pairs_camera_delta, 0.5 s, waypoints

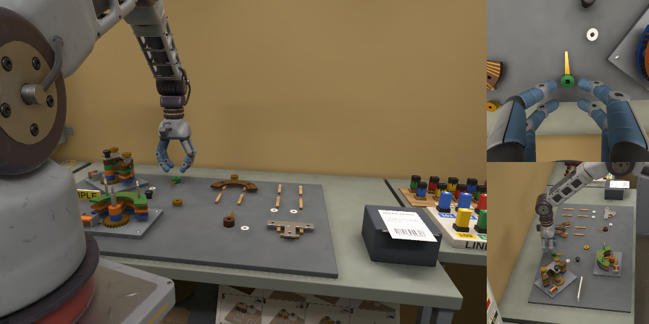R -204 12 1020, -1 96 30, -99 -5 15, 31, tips 18 -24 146, 18 23 147, -18 23 146, -18 -23 146. Base. Camera 388, 1 -95 -31

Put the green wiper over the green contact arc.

position x=+2 y=+1 z=+8 rotation rx=+0.3 ry=-0.6 rz=-0.6 grip=+1 thumb thumb_x=+0 thumb_y=+0 thumb_z=+0 index index_x=+0 index_y=+0 index_z=+0 middle middle_x=+0 middle_y=+0 middle_z=+0 ring ring_x=+0 ring_y=+0 ring_z=+0 | base forward=+0 left=+0 turn_left=+0.0
